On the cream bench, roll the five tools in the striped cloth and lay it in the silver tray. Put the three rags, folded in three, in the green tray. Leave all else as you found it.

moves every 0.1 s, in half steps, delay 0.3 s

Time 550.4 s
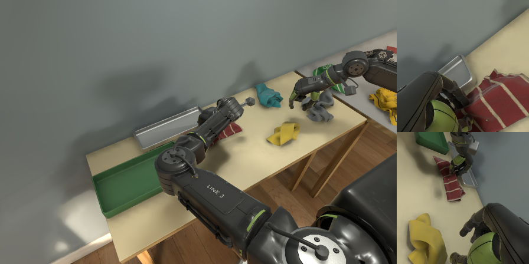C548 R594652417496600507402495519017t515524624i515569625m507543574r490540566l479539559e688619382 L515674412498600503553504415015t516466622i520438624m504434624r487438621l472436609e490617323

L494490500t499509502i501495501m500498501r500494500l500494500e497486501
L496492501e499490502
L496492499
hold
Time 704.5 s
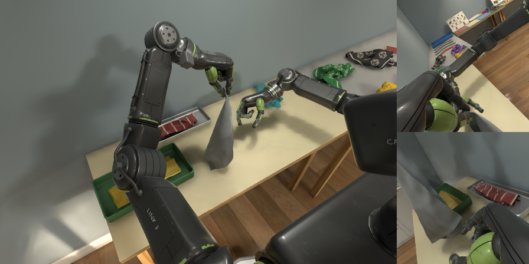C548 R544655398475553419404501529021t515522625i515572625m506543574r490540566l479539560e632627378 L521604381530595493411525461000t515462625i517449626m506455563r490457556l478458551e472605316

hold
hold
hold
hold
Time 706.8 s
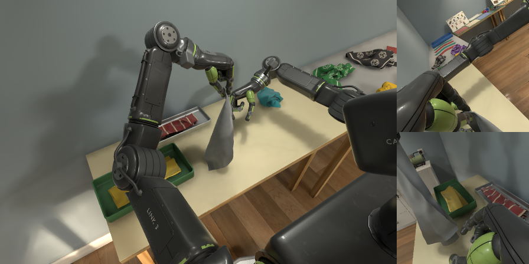C548 R538651403491561421401500511021t515522625i515572625m506543574r490540566l479539560e613622383 L521604381530595493411525461000t515462625i517449626m506455563r490457556l478458551e472605316

R487494496506490500500
R487494494506490500500
R487492494506488500500
R485492493508488502500
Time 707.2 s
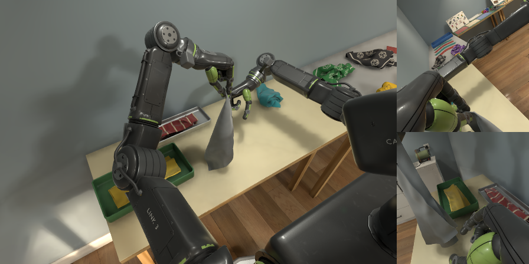C548 R535651403497564423400500504021t515522625i515572625m506543574r490540566l479539560e607620383 L521604381530595493411525461000t515462625i517449626m506455563r490457556l478458551e472605316

R483492493508488500500
R484494491508488500500
R484492491508488500500
R487494489506488500500
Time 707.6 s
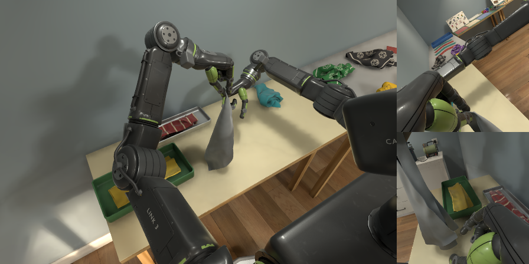C548 R532650403504568426400499494021t515522625i515572625m506543574r490540566l479539560e601617383 L521604381530595493411525461000t515462625i517449626m506455563r490457556l478458551e472605316

R485492489506490502500
R484494491506492502500
R486496491504492499500
R488496490504494499500
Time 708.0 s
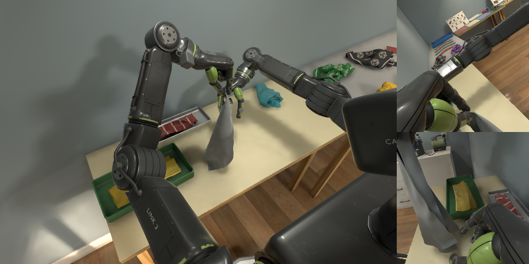C548 R529649402511571431401500485021t515522625i515572625m506543574r490540566l479539560e594614383 L521604381530595493411525461000t515462625i517449626m506455563r490457556l478458551e472605317

R490496491504496501500
R493500489
R496504486
R502512480
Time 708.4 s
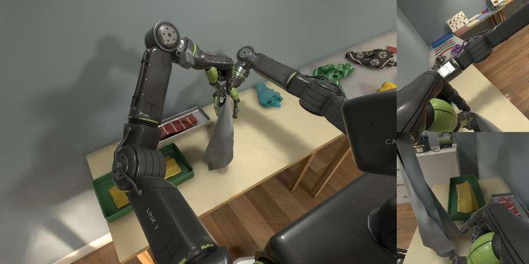C548 R526648401514574434402500479021t515522625i515572625m506543574r490540566l479539560e589613382 L521604381530595493411525461000t515462625i517449626m506455563r490457556l478458551e472605316

R505518477
R507522477500500500500
R507518479e518512502
R505514483
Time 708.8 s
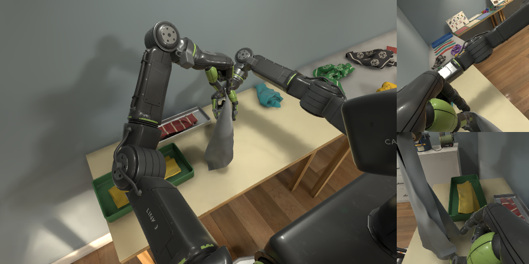C548 R525649399514574435402500478021t515522625i515572625m506543574r490540566l479539560e591615382 L521604381530595493411525461000t515462625i517449626m506455563r490457556l478458551e472605316

R504508487
R502504492
hold
hold
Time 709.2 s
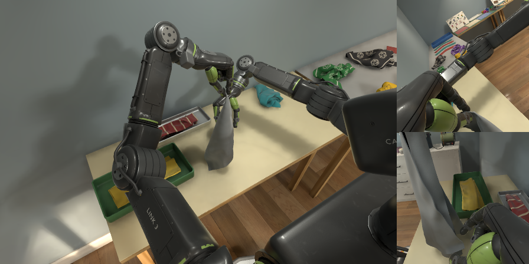C548 R526655395515574435402500478021t515522625i515572625m506543574r490540566l479539560e597618383 L521604381530595493411525461000t515462625i517449626m506455563r490457556l478458551e472605316

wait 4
R501498496
hold
hold
hold
R499498496t500506500i500495500
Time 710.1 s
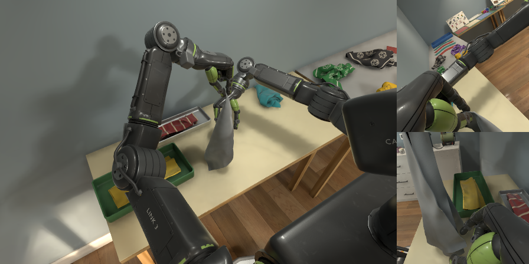C548 R527655394514574435402500478021t515522625i515572625m506543574r490540566l479539560e598619382 L521604381530595493411525461000t515462625i517449626m506455563r490457556l478458551e472605316

R500498494
Rt500506500i500495500
R502498494t500505500i500495500
Rt500505500i500495500
Rt500504500i500495500
Rt500505500i500495500
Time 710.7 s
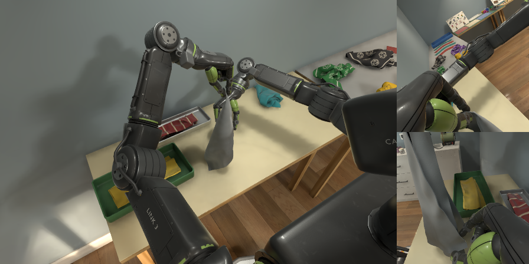C548 R527656394514574435402500478013t515527625i516567625m506543574r490540566l479539560e598619382 L521604381530595493411525461000t515462625i517449626m506455563r490457556l478458551e472605316

Rt499505500i500495500
Rt499505500i500494500
Rt500505500i501494500
Rt500505500i501494500
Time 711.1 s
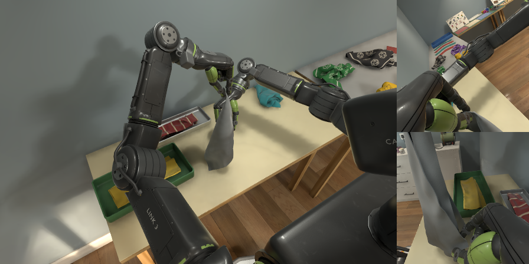C548 R527656393514574435402500478004t516533625i516562626m506543574r490540566l479539560e598619382 L521604381530595493411525461000t515462625i517449626m506455563r490457556l478458551e472605316

Rt500505500i501494500
Rt500507500i501494499
Rt500508499i501492498
Rt500506498i500494498
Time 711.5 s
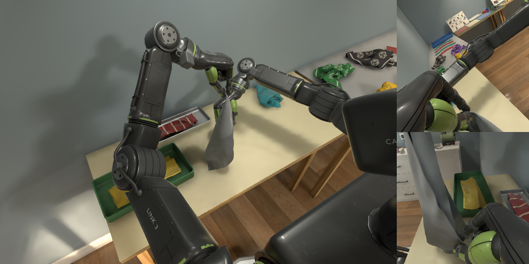C548 R527656393514574435402500478000t515538625i516555626m506543574r490540566l479539560e598619382 L521604381530595493411525461000t515462625i517449626m506455563r490457556l478458551e472605316

Rt501510496i502489496m500500499r500500499l500500499
Rt502514495i503485495m500500497r500500497l501500497
Ri503485495
Rm500500497r500500497l501501497
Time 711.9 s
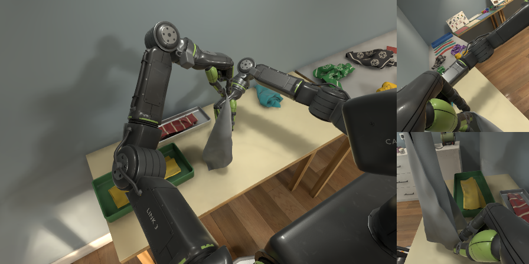C548 R527656393514574435402500478000t514539626i516555626m506543574r490540566l479539560e598619382 L521604381530595493411525461000t515462625i517449626m506455563r490457556l478458551e472605316

Rm500500497r500500497l501501497
Rm500500497
Rm500500497r500500497l500500498
Rm500500497r500500497l500500498
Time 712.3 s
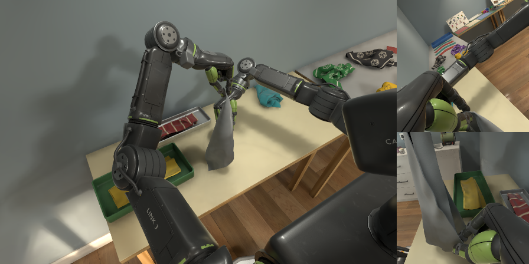C548 R527656393514574435402500478000t516538626i518553626m506543571r490540563l479539557e598619382 L521604381530595493411525461000t515462625i517449626m506455563r490457556l478458551e472605316

Rm500500497l500500498
Rm500500497r499501498l500501498
Rm500500497
Rm500501498
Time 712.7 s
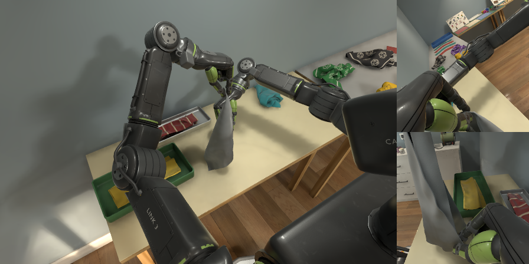C548 R527656393514574435402500478000t516538626i518553626m506543567r491540559l479540554e598619382 L521604381530595493411525461000t515462625i517449626m506455563r490457556l478458551e472605316

Rr500501499l500501499
Rm500501499
Rm500501499r500502499
hold
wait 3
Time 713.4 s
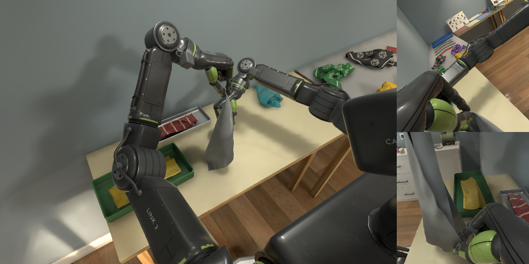C548 R527656393514574435402500478000t516538626i518553626m506545563r490542556l478542551e598619382 L521604381530595493411525461000t515462625i517449626m506455563r490457556l478458551e472605316

hold
hold
hold
hold
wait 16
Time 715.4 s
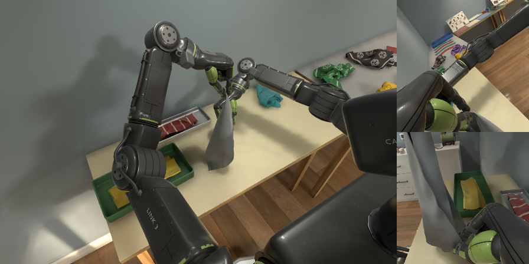C548 R527656393514574435402500478000t515538626i518553626m506545562r490543556l478542551e598619382 L521604381530595493411525461000t515462625i517449626m506455563r490457556l478458551e472605316

R503496499500502500500 L499498496500496500500
R504496499500504500500 L497498495498494499500
R509494499500508500500 L497498495499490497500
R511492499500510500500 L497498495499486497500
R512492502499512502500 L493500496497482497500
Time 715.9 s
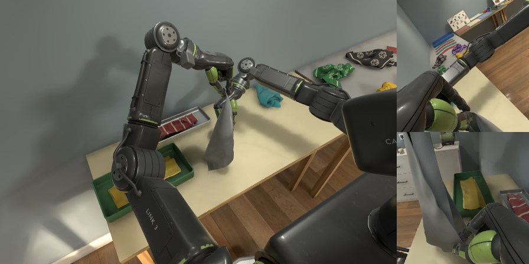C548 R527655394514574435402500479000t515538626i518553626m506545562r490543556l478542551e599619383 L521604381530595494412525460000t515462625i517449626m506455563r490457556l478458551e472606316

R512490502499514502500 L493498496495480496500
R512490502501516503500 L492498493495478496500
R512488502501516503500 L492500493497478497500
R513488500499516502500 L490500493497480497500
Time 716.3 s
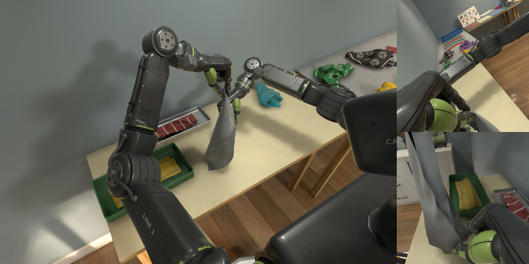C548 R529654394509574434401499485000t515538626i518553626m506545562r490543556l478542551e605620383 L520605381532594495417526451000t514462625i517449626m506455563r490457556l478458551e469608314

R513488500499516502500t501515495 L490500493495480496500
R510488501500516500500 L489500494495478496500
R510488501500516500500 L487500494497478497500
R508486500499518502500 L488500492497478497500
